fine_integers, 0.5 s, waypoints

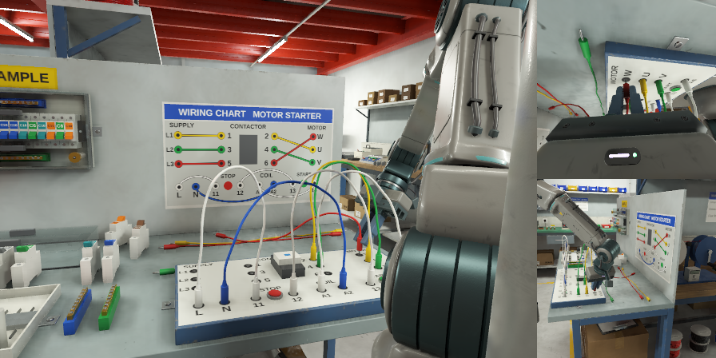R 404 -210 61, -4 58 -81, -100 -7 0, 11. Base. Camera -118 289 292, 88 -45 -14, -45 -89 2
40410,-20981,6136,-19375,18082,6285,1072,0,0,0

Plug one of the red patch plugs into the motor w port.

40419,-20983,4724,-19372,18082,6296,48,-2,0,4
